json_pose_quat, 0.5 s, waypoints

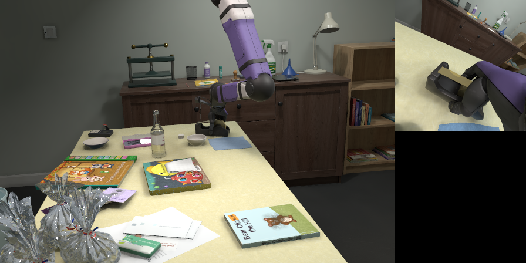R 30 -244 24, 17 -5 -98, -30 -95 0, 52, tips 16 13 123, 21 80 123, 4 80 122, -13 79 119, -28 85 105. Base. Camera 270 1517 541, -9 -95 -28, -99 11 -4
{"arm": {"position": [0.030, -0.244, 0.024], "rotation": [0.012, 0.985, -0.150, 0.087], "gripper": 0.052, "thumb": [0.016, 0.013, 0.123], "index": [0.021, 0.080, 0.123], "middle": [0.004, 0.080, 0.122], "ring": [-0.013, 0.079, 0.119], "little": [-0.028, 0.085, 0.105]}, "base": [0.000, 0.000, 0.000]}

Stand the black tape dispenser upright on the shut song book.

{"arm": {"position": [0.034, -0.244, 0.058], "rotation": [0.014, 0.985, -0.146, 0.087], "gripper": 0.037, "thumb": [0.019, 0.054, 0.108], "index": [0.020, 0.055, 0.119], "middle": [0.005, 0.067, 0.119], "ring": [-0.013, 0.074, 0.119], "little": [-0.028, 0.088, 0.104]}}
